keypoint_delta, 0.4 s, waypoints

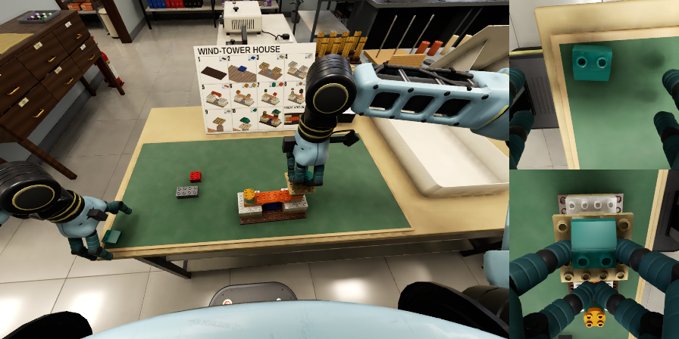R 107 372 252, 0 100 -3, 10 -3 -99, 24, tips 19 -20 129, 19 20 131, -19 4 129, -19 -4 129. L -365 482 153, 0 100 -1, 1 1 100, 99, tips 19 57 132, 19 -58 132, -19 -57 131, -19 58 131. Base. Head -4 54. Camera 536, 0 81 59, 100 0 0

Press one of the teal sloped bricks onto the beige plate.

R501504499497500486494501515t500530484i500454466m500463465r500537465 L499503497503499472499501532t500484500i500516500m500517500r500483500 B500500500
